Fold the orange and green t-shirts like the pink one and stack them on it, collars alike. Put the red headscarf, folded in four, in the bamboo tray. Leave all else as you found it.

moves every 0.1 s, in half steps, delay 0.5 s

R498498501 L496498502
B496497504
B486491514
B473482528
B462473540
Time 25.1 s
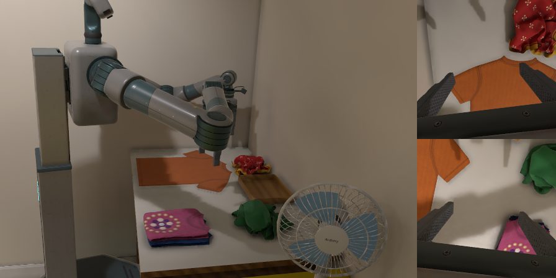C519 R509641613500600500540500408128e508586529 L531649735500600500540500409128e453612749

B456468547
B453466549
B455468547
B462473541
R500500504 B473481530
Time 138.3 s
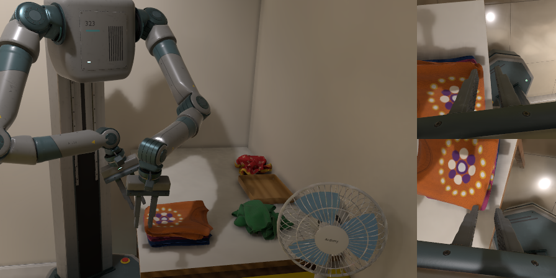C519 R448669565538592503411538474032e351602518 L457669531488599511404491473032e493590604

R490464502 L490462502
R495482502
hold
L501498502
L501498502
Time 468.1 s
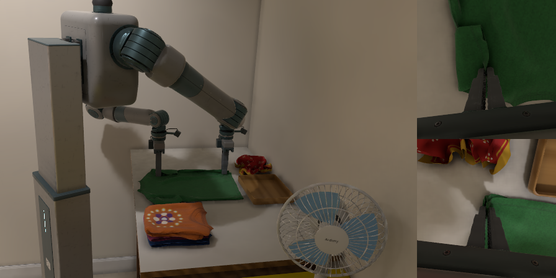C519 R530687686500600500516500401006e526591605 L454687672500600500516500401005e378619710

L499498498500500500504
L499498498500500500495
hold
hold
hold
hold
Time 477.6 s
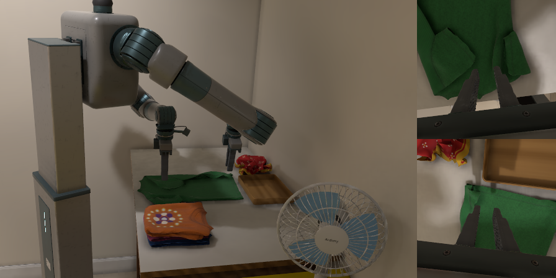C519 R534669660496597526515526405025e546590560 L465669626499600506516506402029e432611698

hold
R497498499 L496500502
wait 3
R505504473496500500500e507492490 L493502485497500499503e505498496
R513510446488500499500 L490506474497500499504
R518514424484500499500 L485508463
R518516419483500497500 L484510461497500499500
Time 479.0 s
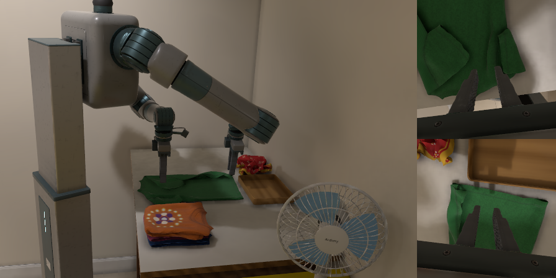C519 R537671649497598518515518403025e547588554 L463671621499600504516504401033e432613696

R517514426483500497500e505486473 L485510463497500499500
R511510447 L488506475497500499500
L492502488497500499503
hold
R498498501
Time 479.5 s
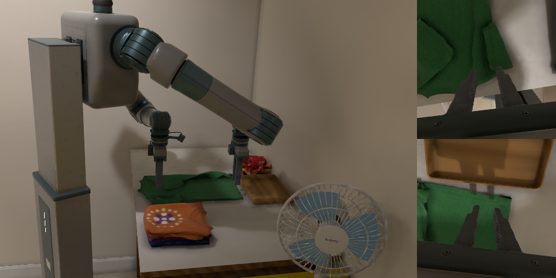C519 R541675632499600505516505401028e549585546 L461673612499600501516501401037e432617690

hold
hold
hold
R498514501 L499516503
R497530503 L502532505500500500497
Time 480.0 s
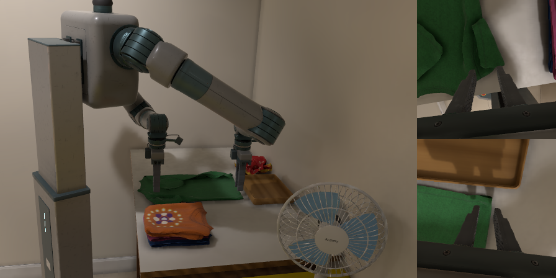C519 R543677625500600500516500401028e549584544 L459674609500600500516500401040e431618688

R497540503 L503544507
R498538505 L503542507
R497534503 L501536506
R497530503 L500532504
R496524502 L502526504
R497520503500500500497 L501520502
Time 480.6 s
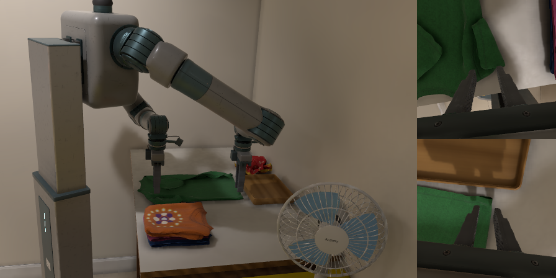C519 R543680625500600500516500401028e548586545 L460678609499600500516500401037e430619688

R497514503 L501514502
R499508503 L499508503499500498497
L498504501
L498500501500500500495
hold
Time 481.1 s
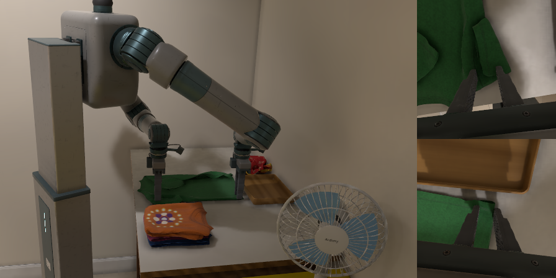C519 R543687626500600500516500401027e546590546 L461685610499600500516500401037e427620688

R496502502499500498497 L500498500500500500495
R497502503
R495502504499500498497 L498500501499500498495
R495502504 Le506496504
R497502503500500500497 L496500500500500500495
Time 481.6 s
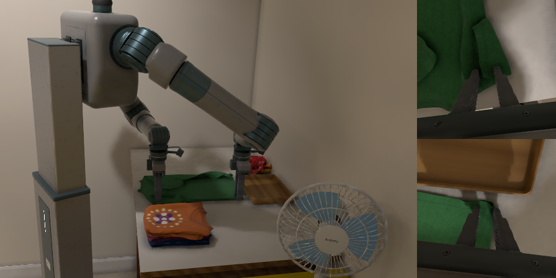C519 R543689626500600500516501401025e545590547 L461687611500600500516500401029e427620688

R497502503 L498498501
R497502503498500501496 L498498501500500500495
R495502504
R495502504500500500497 L498498501500500500497
R496502506
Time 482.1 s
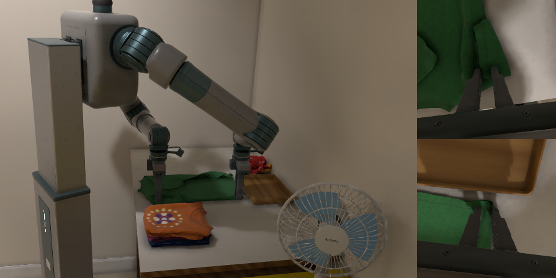C519 R543689627500600500516500401020e545591547 L461687611500600500516500401019e427620688

L498498501500500500504
hold
hold
R496502502500500500497 L498500501500500500497
hold
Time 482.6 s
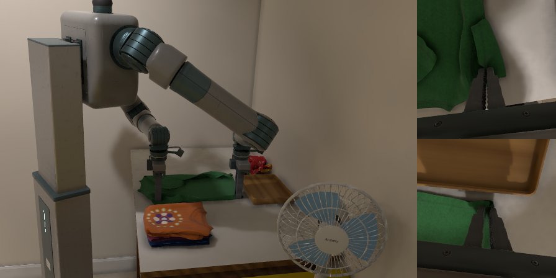C519 R543688628500600500516500401011e545591548 L461687611500600500516500401004e428620689

hold
L497498499
R497502499500500500495
L497498499500500500490
hold
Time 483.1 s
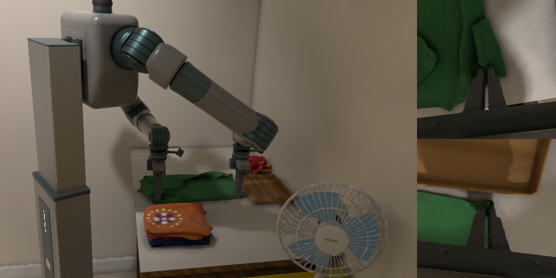C519 R543688629500600501516501401007e545591549 L461687611500600500516500401003e428620689

hold
hold
hold
R496498502 L500492504
R495492504 L501480511
R494484507 L499470518
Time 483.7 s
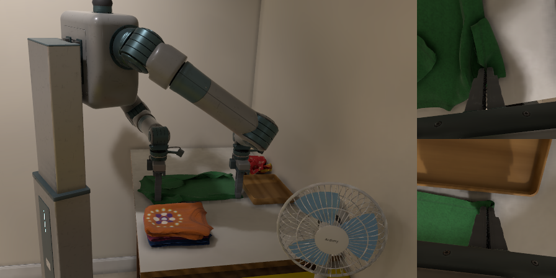C519 R543688629500600501516501401003e545591549 L461687611500600500516500401003e428620689

R493478510 L498464519
R493476510 L498462519
R495476509e508486514 L498462519
R495478509 L498462521
R495476509 L498462521
R494482507 L499470516
hold
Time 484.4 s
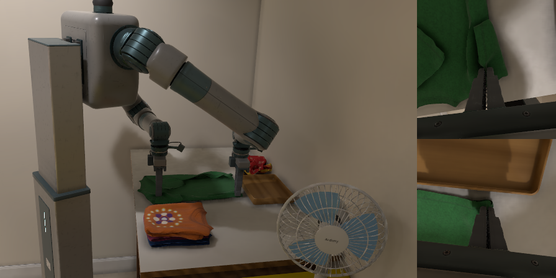C519 R542686630500600501516501401003e546590549 L461681614500600500516500401003e428618692

R496494502 L497492503502500499500
R498496501
L498498501
hold
hold
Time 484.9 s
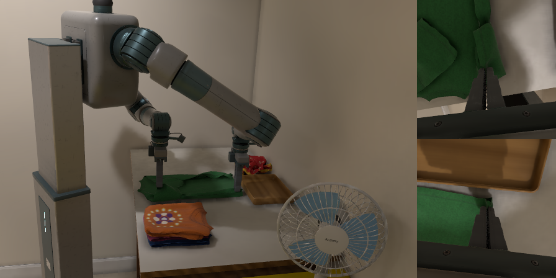C519 R541682632500600501516501401003e547588551 L461674617500600500516500401003e429615695

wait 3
R496494506493500499500 L499488516497500499500
R495490513488500497500 L498476534496500500500
R496486520483500497500 L500470548493500499500
R496486520483500497500 L499472551493500499500e482468561
R495488518484500499500 L499478551493500499500e478470558
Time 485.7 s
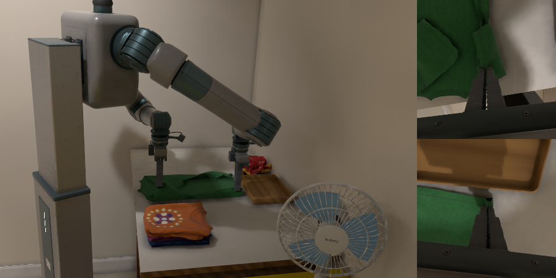C519 R541682632500600501516501401003e547588551 L461674618500600500516500401003e429615695

R494490516486500498500 L500480548493500499500
R496492515485500496500 L498484545493500499500
R494494516483500497500 L498488545493500499500
R496494515483500497500 L500492544495500498500
R496496515483500497500 L500494544493500499500
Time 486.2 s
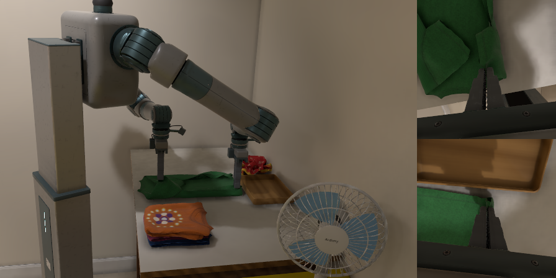C519 R541680635501600490516490402003e547587561 L462669627501600496516496401003e425610705

R496498515485500496500 L499498540493500499500
R495500513485500496500 L500502539493500499500
R495502513486500498500 L500506538493500499500
R495502513486498498500 L500512539492500497500
R497504512486498498500 L500516538490500498500
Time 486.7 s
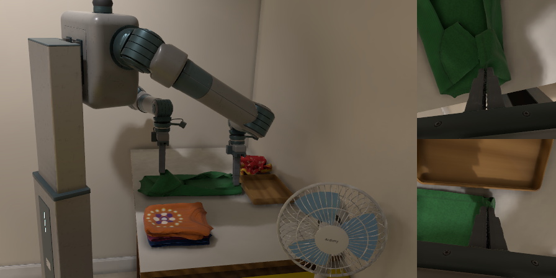C519 R540679639503598478515478404003e545587572 L462667637502600491516490402003e418605715

R497506512485500496500 L500522538490500498500
R497508512483500497500 L500526538490500498500
R497510512483500497500 L499530536492500497500
R497512512486500498500 L500534533493500499500
R496514511486500498500 L499538531493500499500
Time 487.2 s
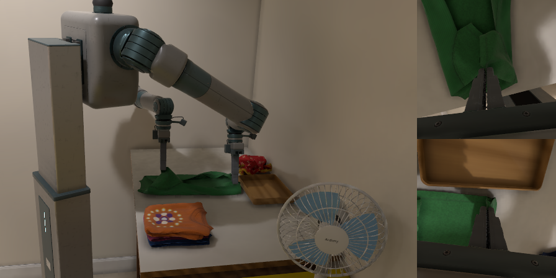C519 R540679642505595469515468406003e542588581 L462668644503599485516485402003e411602721

R496516511486500498500 L501542530493500499500
R495516509487500495500 L501542530492500497500
R498510505491500495500 L500530520
R498504501
hold
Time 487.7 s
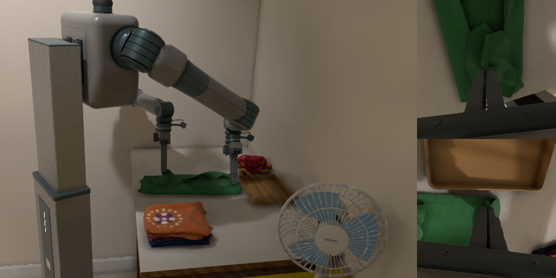C519 R539682645506590456514456411003e535589595 L462676653503598478516478404003e400600727

hold
hold
hold
L501498497
R501498497
